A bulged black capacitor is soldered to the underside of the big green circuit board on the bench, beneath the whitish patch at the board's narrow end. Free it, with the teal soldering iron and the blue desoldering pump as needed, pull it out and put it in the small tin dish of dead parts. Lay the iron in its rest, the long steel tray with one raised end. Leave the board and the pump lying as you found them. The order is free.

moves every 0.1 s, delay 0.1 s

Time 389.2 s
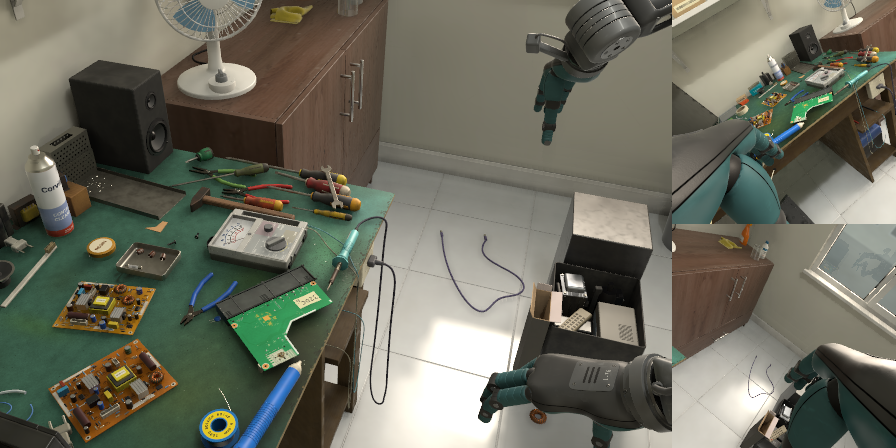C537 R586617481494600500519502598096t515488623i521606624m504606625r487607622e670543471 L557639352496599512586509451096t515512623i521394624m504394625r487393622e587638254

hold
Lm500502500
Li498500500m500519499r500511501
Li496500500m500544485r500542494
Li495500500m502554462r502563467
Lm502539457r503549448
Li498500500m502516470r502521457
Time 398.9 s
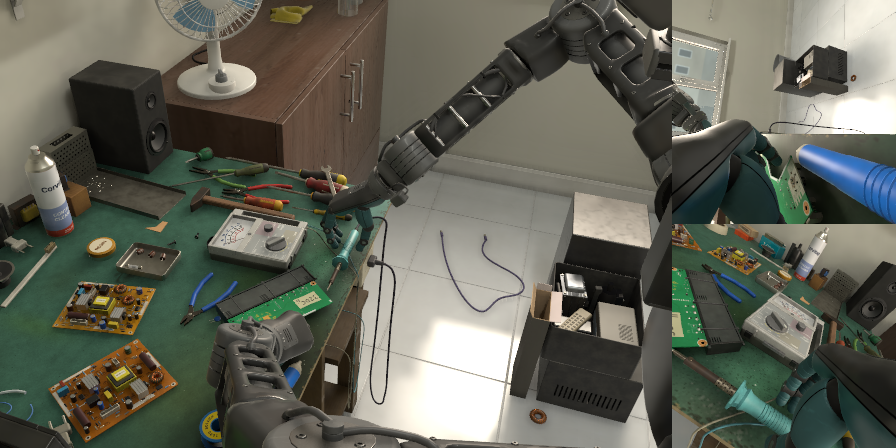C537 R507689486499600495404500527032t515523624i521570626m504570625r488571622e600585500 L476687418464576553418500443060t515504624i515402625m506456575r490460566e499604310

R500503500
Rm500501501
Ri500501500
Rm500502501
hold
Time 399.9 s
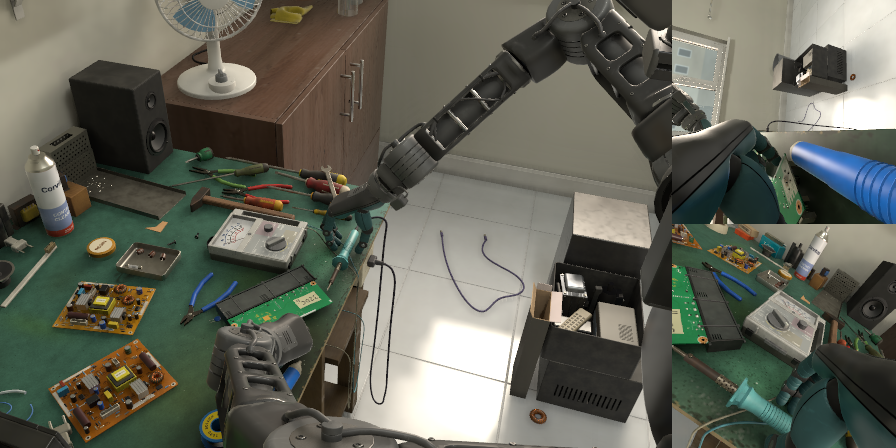C537 R506689486498600495404500527031t515524624i521571625m504569625r488571622e600585500 L476688418464576553418500443060t515504624i515402625m506456575r490460566e499605310

Rm500505502
Rt500511500i500488500m500491501r500489500 Lt500488500i500512500
Rt500508498i500496499m500499500r500494500
Rt502520494i500489497m500494498r500494500 Lt500489500i500511500
Rt503530488i499484494m500489496r500496500 L501500499t500497500i500504500m500500499r500500499
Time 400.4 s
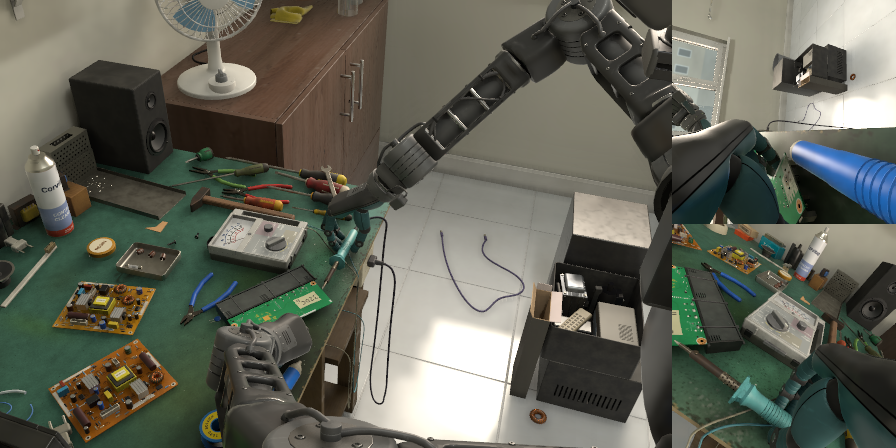C537 R506689486498600495404499527015t516534622i521564624m504566624r487564622e600585500 L476688418463576553418500443042t515492625i515414625m506456575r490460566e499605310

Rt503529487i499482494m500488497 Lt500486499i500515499m500500497r500500497
Rt503526488r501493498 Lt501473496i502527496
Rr501493497 Lt501471495i502528495m500500497r500500497
Ri500482493 Lt501478496i502522496m500500497r500500497
Rm501492497r500496498 Lt500487498i501515498m500500497r500500497
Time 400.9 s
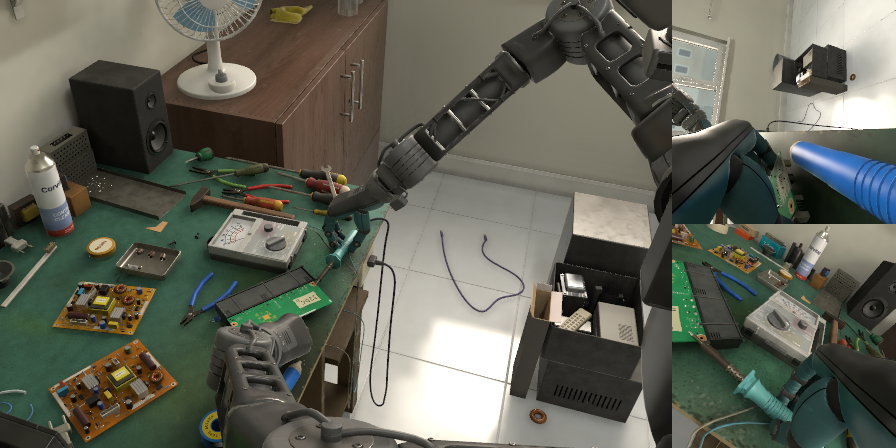C537 R506689486498600495404500527010t517538622i521563625m504562624r488560621e600585500 L476688418464576553418500443029t516483624i515422625m506456570r490460562e499604310

Lt500493500i501511499m500500497r500500497
Lt499495500i500507499m500500497r500499497
Lt499496500i500505500m500500497r500499497
Lt499497500i500503500
Rt500525488m500493497r500497499 Li501503500r500499501
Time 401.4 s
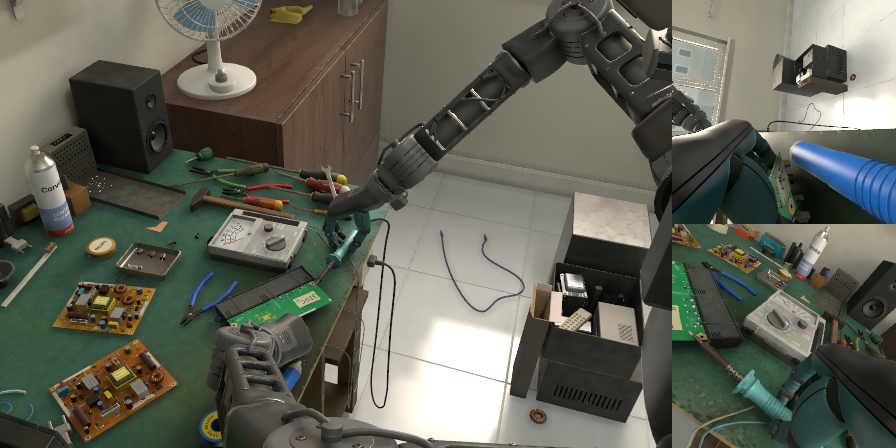C537 R506689486498600495404500527010t518537622i522563625m504561624r487560621e600585500 L476688418464576553418500443033t515486624i515421625m506456566r490459558e499605310

Lt500498500i501503500m500500502r500500502
Lt499499500i500502500m500500503r500500503
Li500502500m500500504r500501503
Lm500500503r500501503
Lt499499500i500501500m500500503r500501503
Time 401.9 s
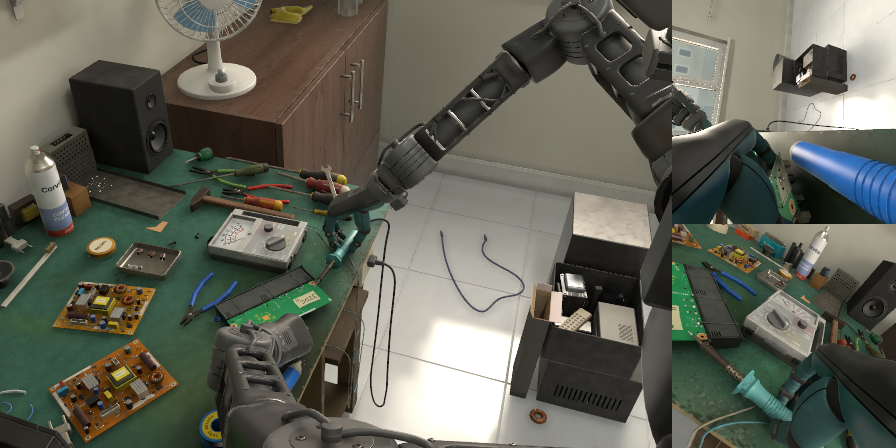C537 R506689486498600495404500527010t517537622i522563625m504561624r487560621e600585500 L476688418464576553418500443034t515487624i515420625m506456570r490459562e499605310

hold
hold
Rt502524489i498483494 Lm500500501r500500501
Rt501524489
Lm500500501
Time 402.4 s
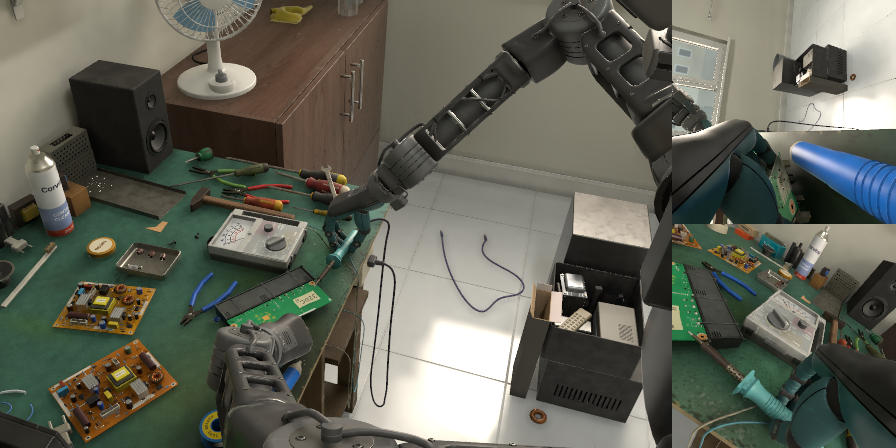C537 R506689486498600495404500527010t517537622i521563625m504561624r487560621e600585500 L476688418464576553418500443035t515488624i515420625m506456572r490460564e499605310

Rt500524489m501493498
L500500500
Rt499524489 Lr500500501
hold
hold
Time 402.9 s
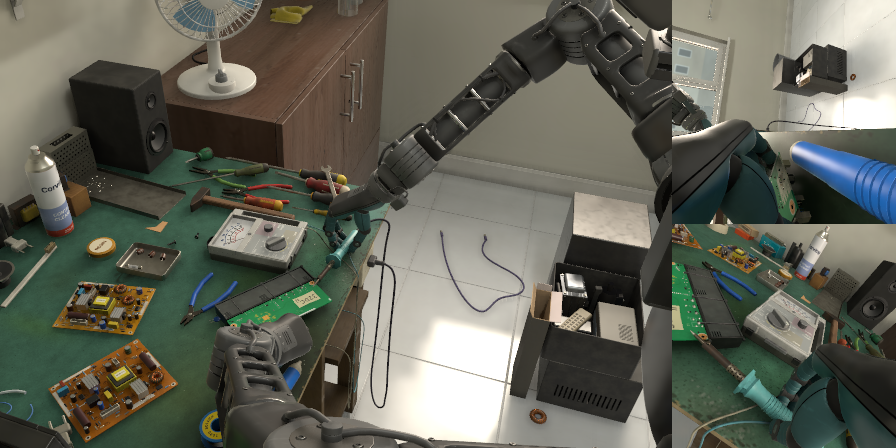C537 R506689486498600495404500527010t517537622i520563625m504561624r487560621e600585500 L476688418464576553418500443035t515488624i515420625m506456573r490460565e499605310

hold
R501487500
R502473501
R504463505501498500500
R510462511502494500500
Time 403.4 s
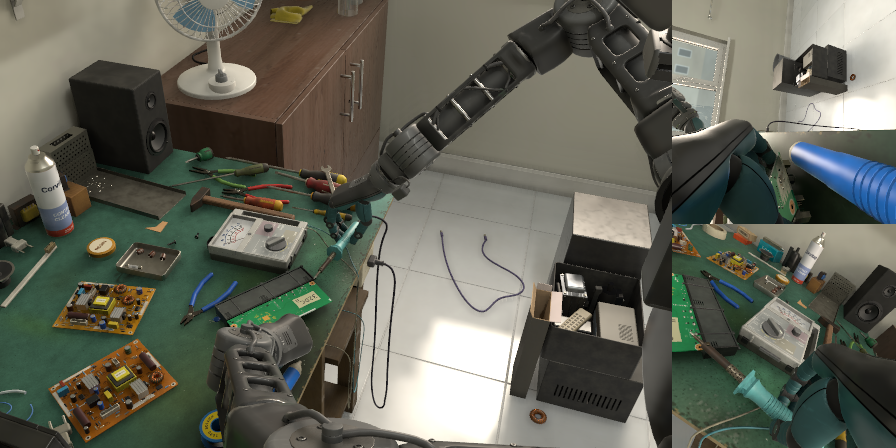C537 R507680487499600496404500526010t517537622i520563625m504562625r487560621e603579499 L476688418464576553418500443035t515488624i515420625m506456573r490460565e499605310

R517460517504490499500
R523459523505487499500e531467490
R525460525506487499500
R525463524506487499500
R517475515504490499500
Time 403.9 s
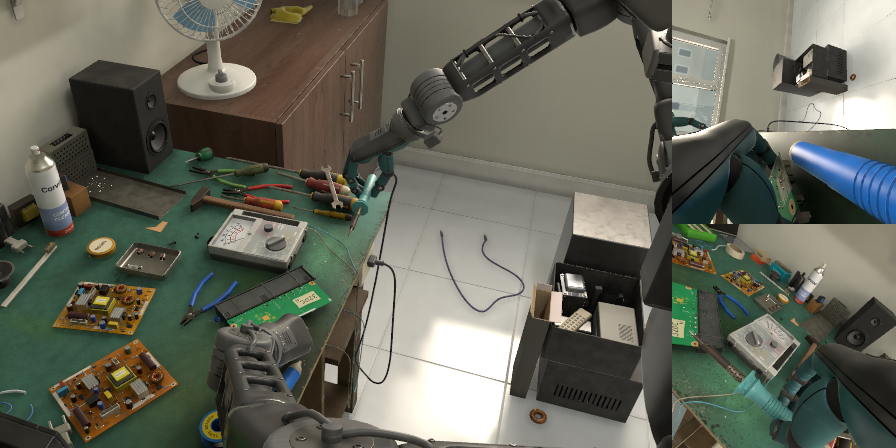C537 R519660498500600504400499506010t517537622i520563625m504562625r487560621e622568497 L476688418464576553418500443035t515488624i515420625m506456573r490460565e499605310

hold
hold
R499500500
hold
hold
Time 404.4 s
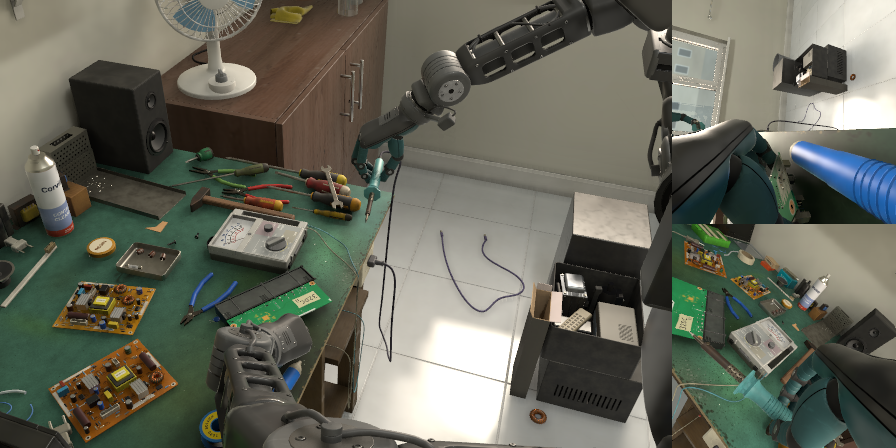C537 R521657499500600506400500501010t517537622i520563625m504562625r487560621e626570498 L476688418464576553418500443035t515488624i515420625m506456573r490460565e499605310

hold
hold
hold
hold
hold
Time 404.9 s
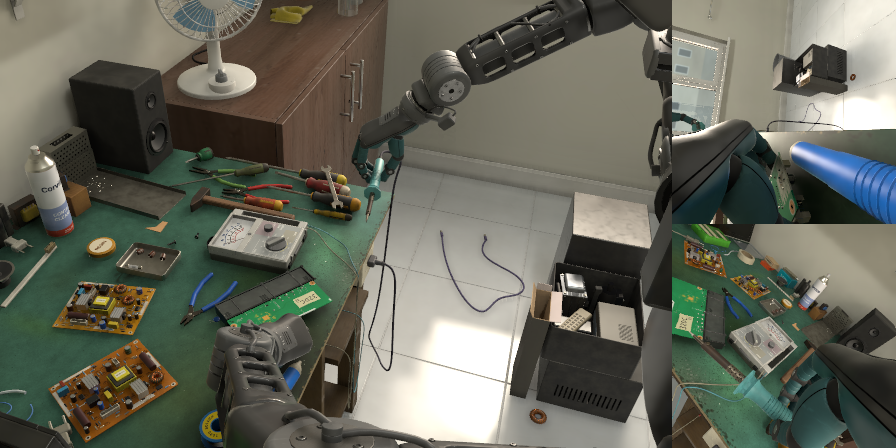C537 R521657499500600506400500502010t517537622i520563625m504562625r487560621e626570498 L476688418464576553418500443035t515488624i515420625m506456573r490460565e499605310

hold
hold
hold
hold
hold
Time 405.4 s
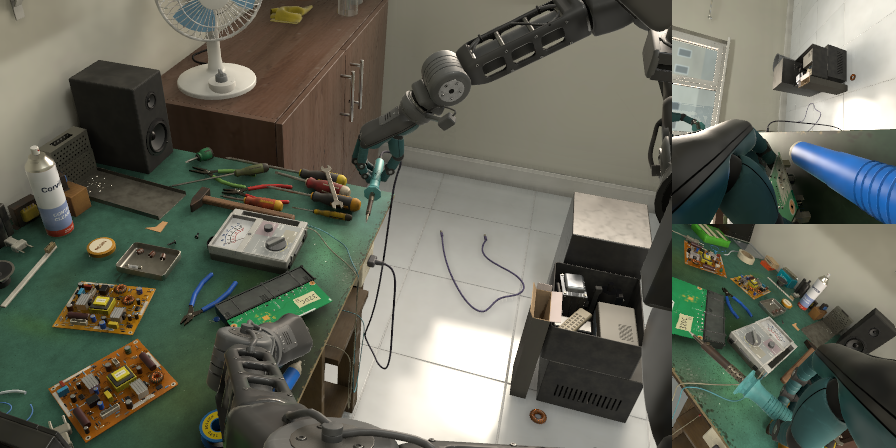C537 R521657499500600506400500502010t517537622i520563625m504562625r487560621e626570498 L476688418464576553418500443035t515488624i515420625m506456573r490460565e499605310

L510499507500503500500
L520498515500505500500
L527498518500501500500
L528499515500495500500
L527499509499490500500
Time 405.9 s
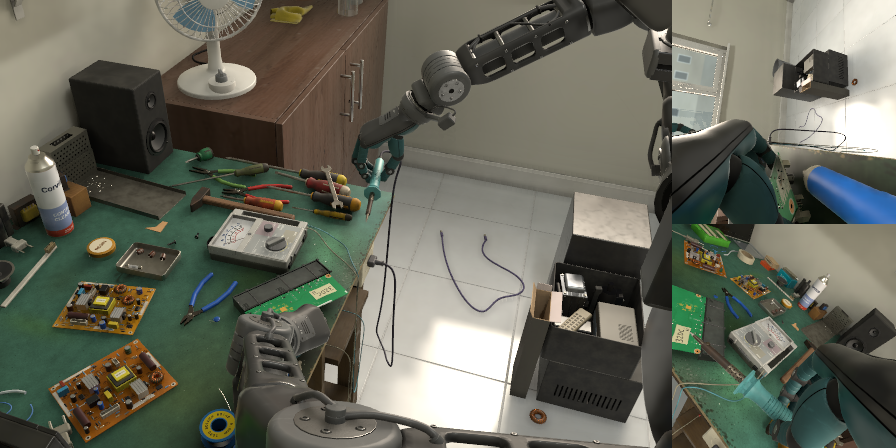C537 R521657500500600506400500502010t517537622i520563625m504562625r487560621e626570498 L486688424464576553417500444035t515488624i515420625m506456573r490460565e500603314

L525499504499486500500
L523499501500484500500
L521500499500483500500
L520499498500483500500
L518499497500484500500
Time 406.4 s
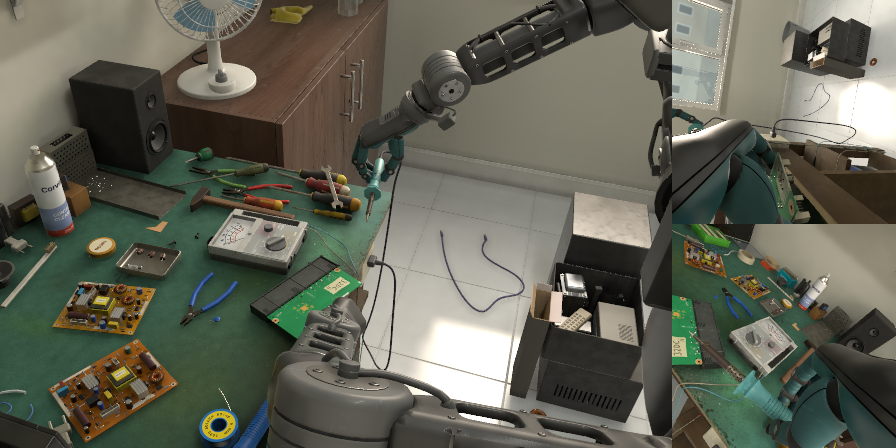C537 R521657499500600506400500502010t517537622i520563625m504562625r487560621e626570498 L497688424451577541436500423035t515488624i515420625m506456573r490460565e501594317

L516499497500484500500
L515500498500483500500e503494512
L513499499500483501500e501502508
L513500499500484501500e500510507
L511500499500484500500e500514507
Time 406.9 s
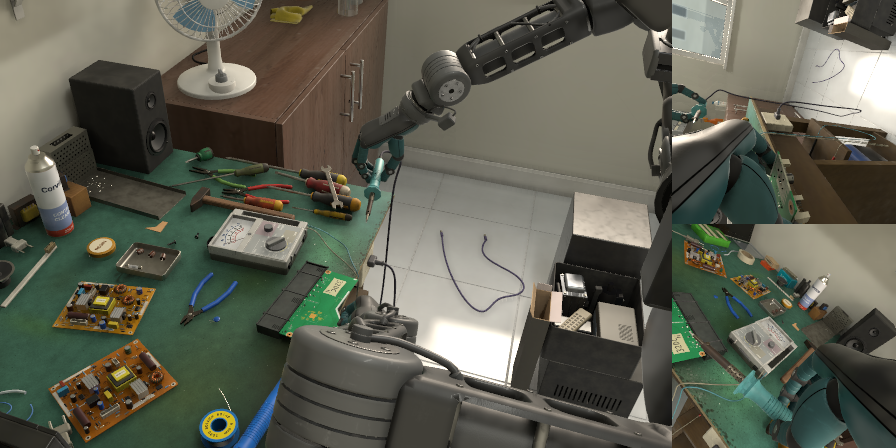C537 R521657499500600506400500502010t517537622i520563625m504562625r487560621e626570498 L504688423440576525462500407035t514488624i515420625m506456573r490460565e502593322

L510500500500483500500e499518505
L509499502499483500500e500521508
L507500504499483500500e501524510
L504500508500483500500e502526511
L501500510500483500500e504530513
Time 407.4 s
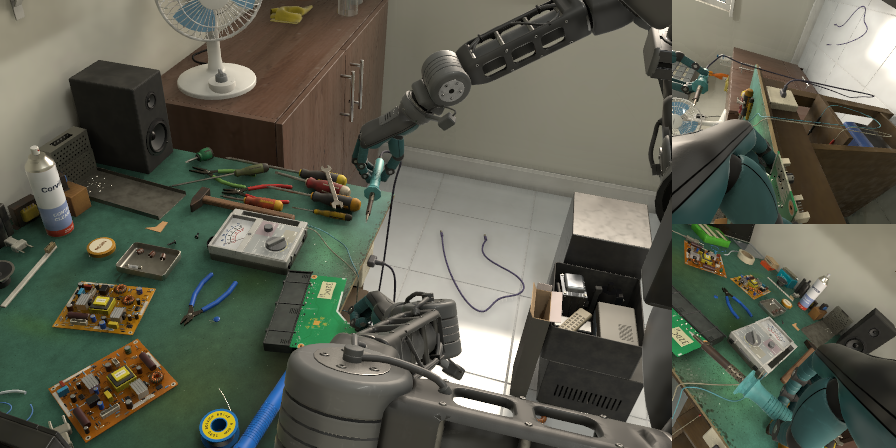C537 R521657500500600506400500502010t517537622i520563625m504562625r487560621e626570498 L508688423436577505492500400035t514488624i515420625m506456573r490460565e502604326

L499499513500484501500e506528516
L496500514500484501500e508522520
L493500515500483500500e509515522
L490500516500483500500e511510526
L488502517500483500500e512511525
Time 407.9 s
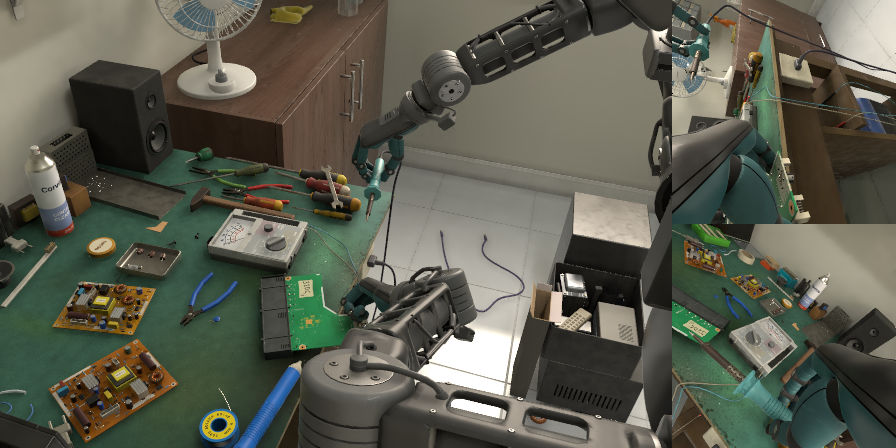C537 R521657499500600506400500502010t517537622i520563625m504562625r487560621e626570498 L505688430438577486522500402035t514488624i515420625m506456573r490460565e506614337

L489505516500485500500e513517523
L493504510500490500500t501499500i500501500m500500501e509515513
hold
hold
hold
